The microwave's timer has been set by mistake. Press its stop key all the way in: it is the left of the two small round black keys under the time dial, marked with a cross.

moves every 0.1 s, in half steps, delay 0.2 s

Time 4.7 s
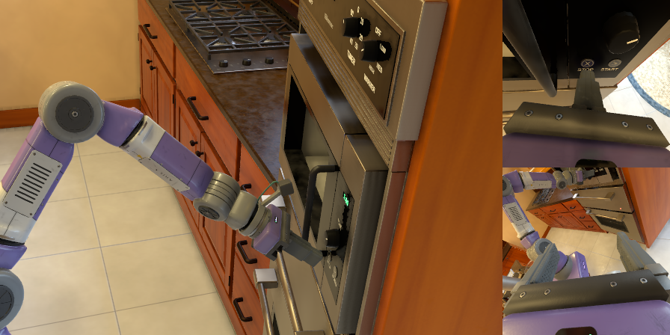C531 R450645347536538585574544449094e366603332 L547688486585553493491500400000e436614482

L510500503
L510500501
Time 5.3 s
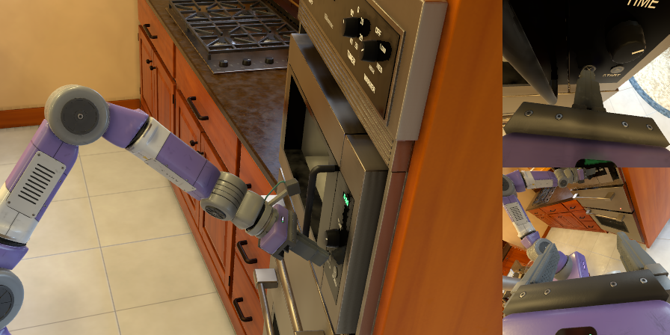C531 R450645347536538585574544449094e366603332 L549688486584553493492500400000e438616483

L514498502
L502500501
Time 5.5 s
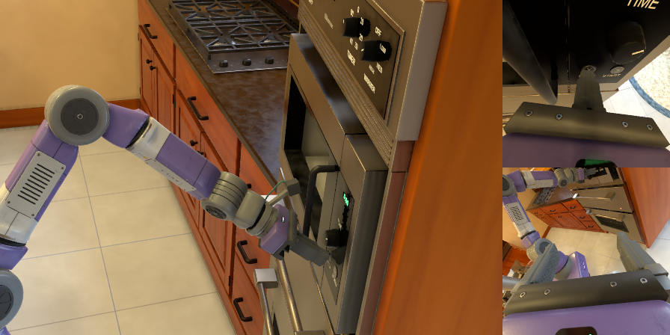C531 R450645347536538585574544449094e366603332 L549688486584553493492500400000e438616483

hold
L502500499500500500500
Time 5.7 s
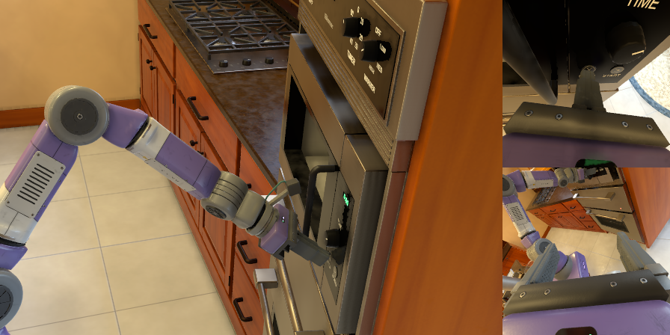C531 R450645347536538585574544449094e366603332 L549688486585553493492500400000e438616483

hold
hold
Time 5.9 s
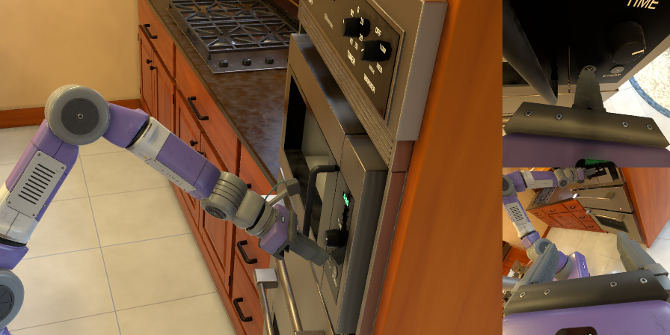C531 R450645347536538585574544449094e366603332 L549688486584553493492500400000e438615483

hold
L480498496
L452494492500500500540
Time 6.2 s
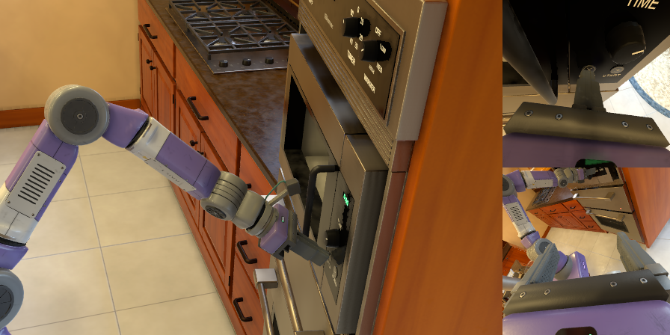C531 R450645347536538585574544449094e366603332 L549688486584553493492500400000e438615483

L424488490500500500540
L405480489500500500540
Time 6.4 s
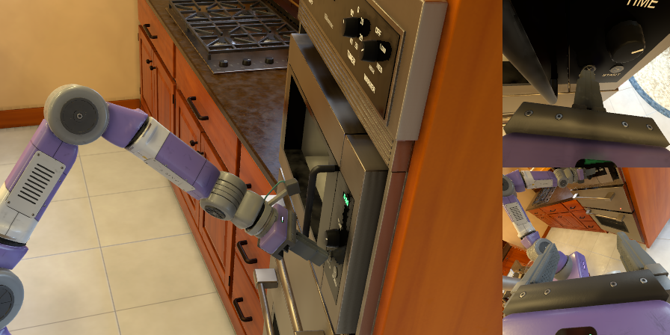C531 R450646347536538585574544449094e366603332 L545688486584553493492500400000e435612481

L400470487500500500540
L405466489500500500540
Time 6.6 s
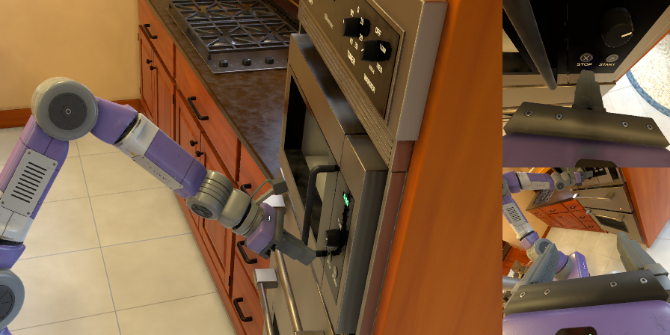C531 R450646347536538585574544449094e366603332 L538686485585553493492500400000e428607476

L426468488500502500540
L446476492499502502540
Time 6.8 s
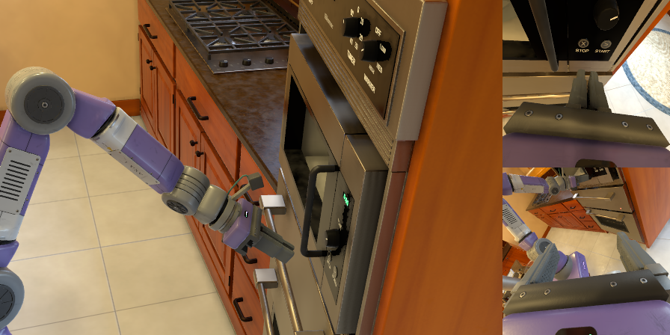C531 R450645347536538585574544449094e366603332 L524682483585553493492500400029e421602469

L472486496499500502540
L492496500499500502536
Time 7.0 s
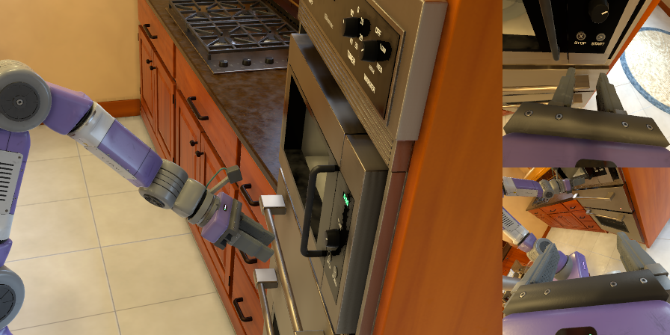C531 R450646347536538585574544449094e366603332 L520679483585552493491501400051e416600465

hold
hold
